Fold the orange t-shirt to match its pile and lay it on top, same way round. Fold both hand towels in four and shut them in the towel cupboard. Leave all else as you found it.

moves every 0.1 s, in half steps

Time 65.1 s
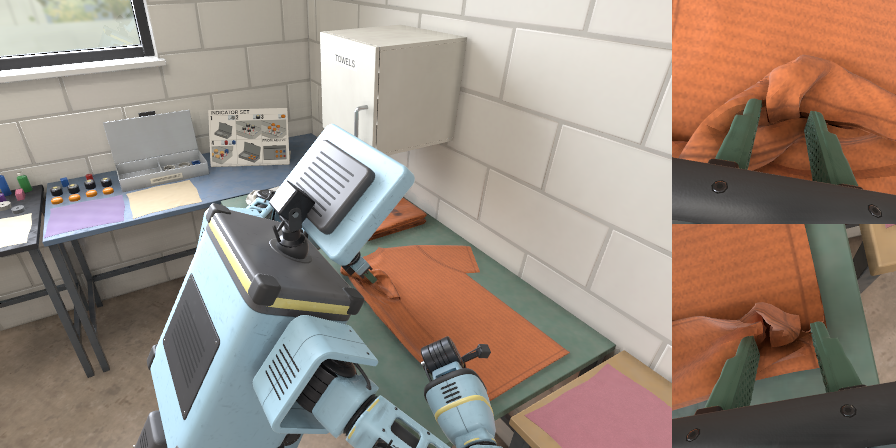C531 R580730428545585525548500413045e557686337 L526729541549583527548500412041e439679575

R502498501501500498490 L502498501e504492500
R502498501500500500490 L504496502500500500490
R502498501 L504496502
R502498501 L502498501
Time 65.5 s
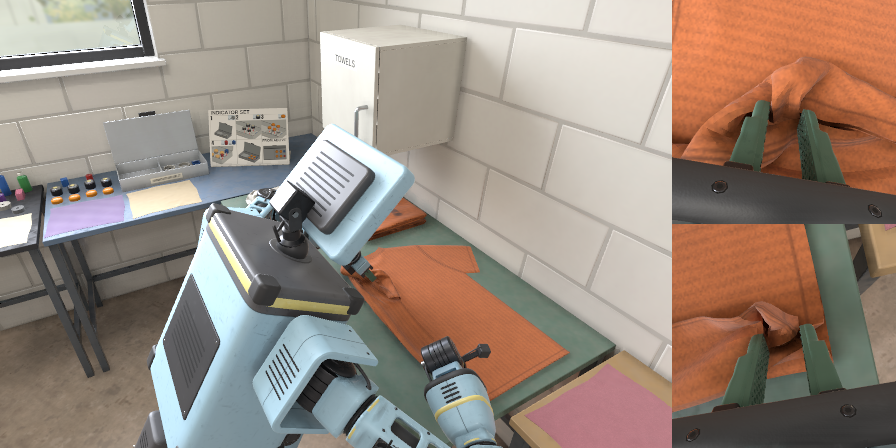C531 R580730429546585526549500413028e557686337 L526728541549583527548500412026e440677575

hold
R500500500500500500490 L500500500500500500490
R500500500
hold
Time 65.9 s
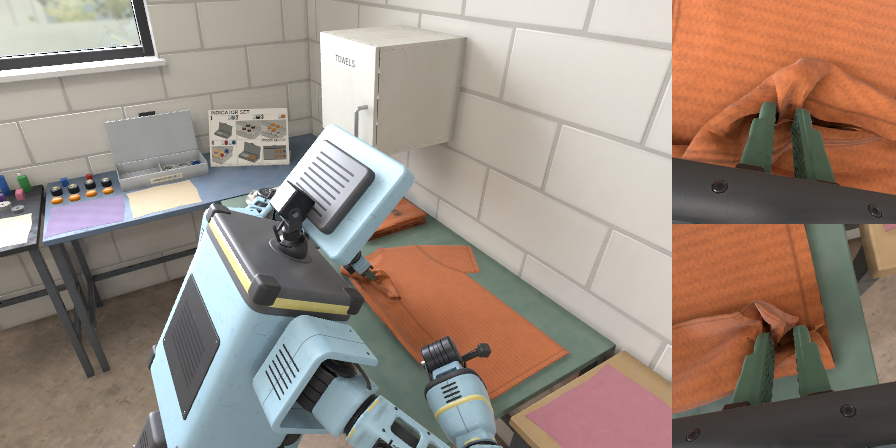C531 R580729429546585526548500413018e557686337 L526728541549583527548500412016e440677575

hold
R500500500500500500491 L500500500500500500494
hold
hold
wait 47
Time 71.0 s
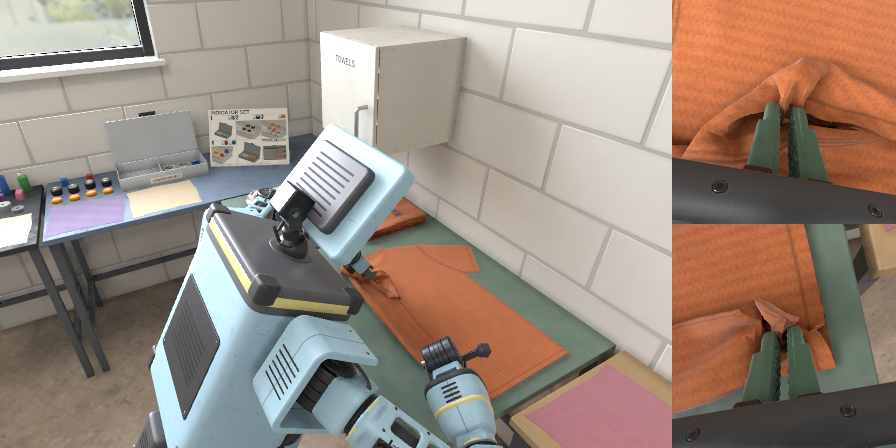C531 R580729429546585526549500413008e557686337 L526728541549583527548500412009e440677575

R500500500500500500495 L500500500500500500495
hold
hold
hold
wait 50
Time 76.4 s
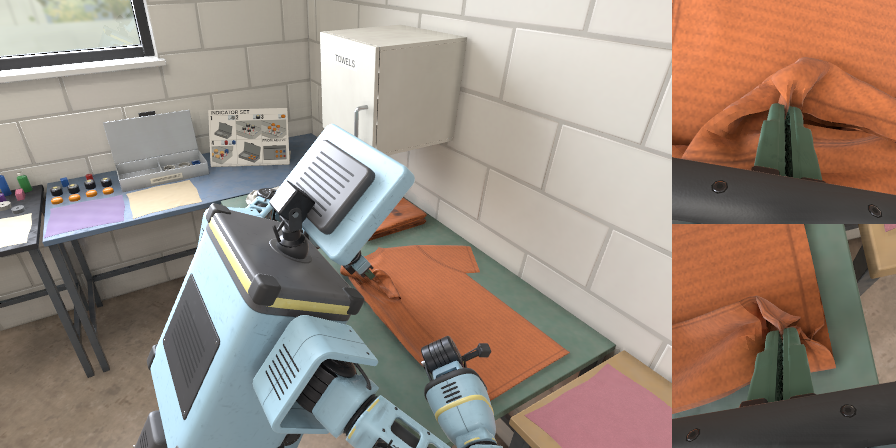C531 R580729429546585525549500413002e557686337 L526728541549583527548500412002e440677575

R504496500497500505500 L505492503497500505500
R508488502492502514500 L512480507491500516500
R510484503489502521500e522484523 L516468509489500521500
R510482503488500523500 L516464509488500523500
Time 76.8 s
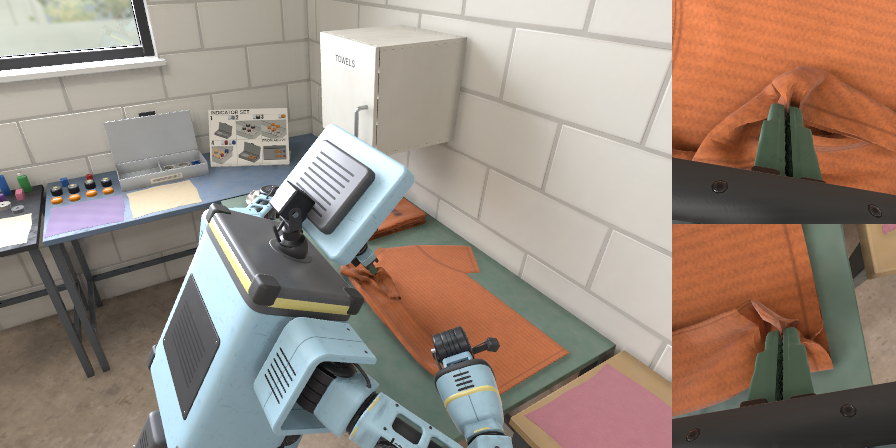C531 R582727429536591520548500412002e560684340 L529723543539589522548500412002e443674575

R511480501488500523500 L516464509488500523500
R509480500488500523500 L516466509488500523500
R506486501490500518500 L512472507490500518500
R504494502495500509500 L505486503495500509500
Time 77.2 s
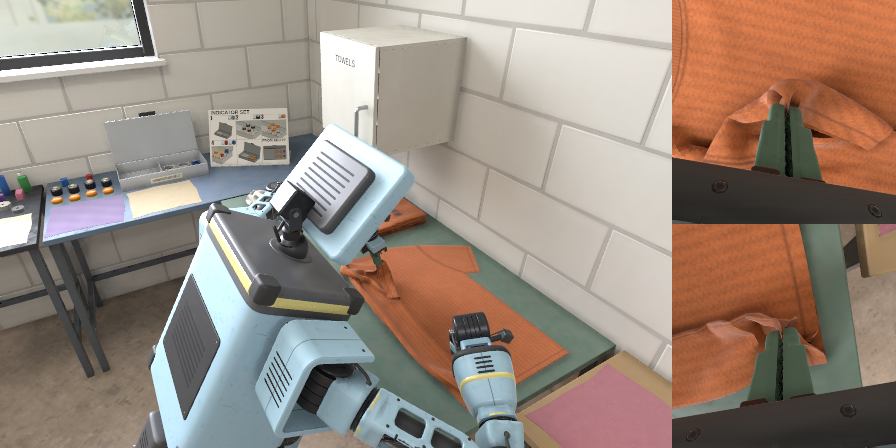C531 R583723429522597512548500412002e564682346 L532717544526596514548500412002e450670575

hold
R500498500 L500500500
hold
hold
hold
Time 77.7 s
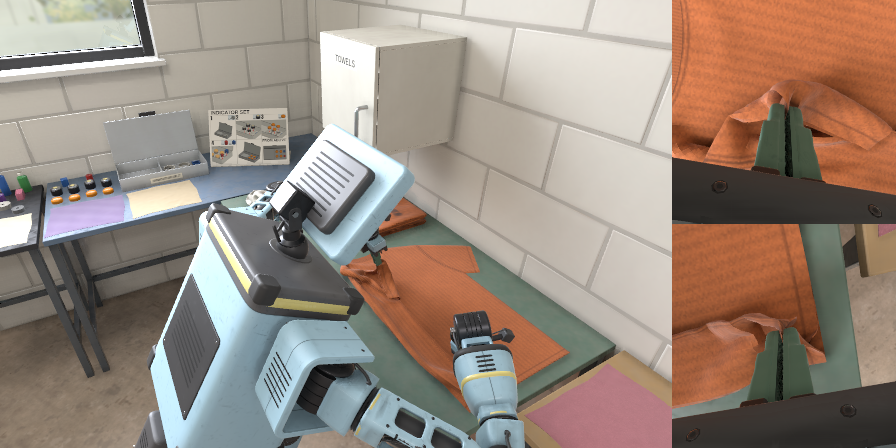C531 R583723429522597512548500412002e564682347 L532717544526596514548500412002e450670574

R503502499496500507500 L508496502496500507500
R507502499491500516500 L517492507491500516500
R509502500489500519500 L520488509490500518500
R509502500490500518500 L520490509490500518500
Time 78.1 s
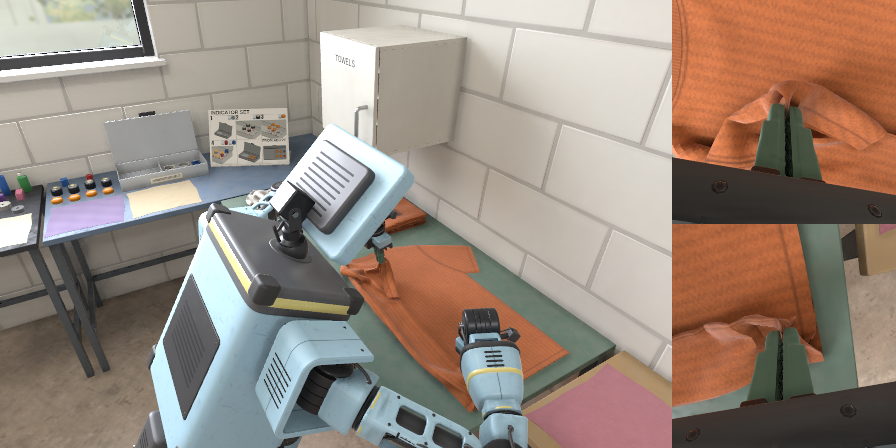C531 R585723429513599507548500412002e566682350 L535715545517598509548500412002e456669573

R507500499490500518500 L519490508490498518500
R508500498488500518500 L519488508490498518500
R510502499488500518500 L519488508490500518500
R510502499490500518500 L519490508490500518500
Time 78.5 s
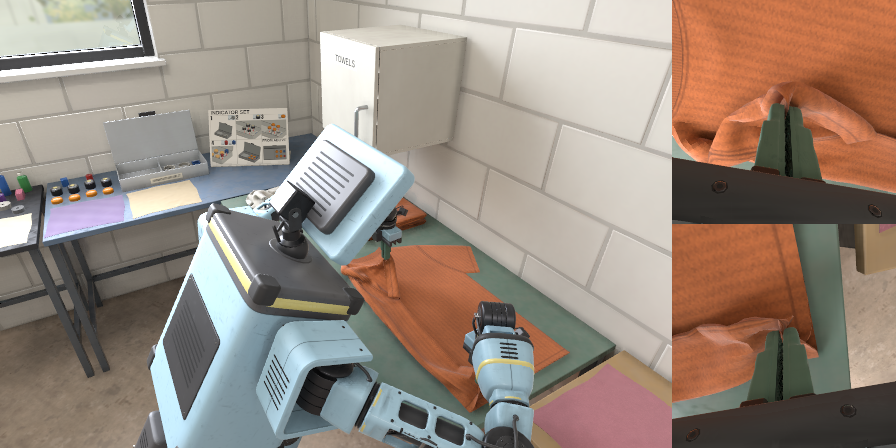C531 R586723429499600499548500412002e568682356 L539713547503600502549500413002e464668570

R507500499490500518500e512486525 L519488508490500518500
R507500499490500518500e513478526 L519490511490500518500
R509504500489500519500e512478527 L523504512491500516500
R512510500489500519500e511482529 L525520513495500513500
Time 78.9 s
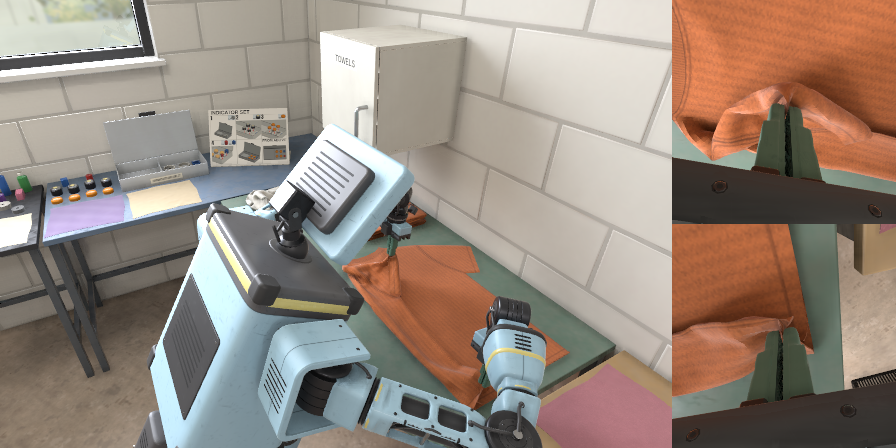C531 R588723429484598491548500412002e571678361 L543711549490599494549500413002e473666566

R512510502489500519500e512480532 L526528514496500511500
R512510502489500519500e511480534 L525528516494500511500
R512510502490500518500e510482535 L525526516494500511500
R511510501490500518500e510484540 L526526514495500509500
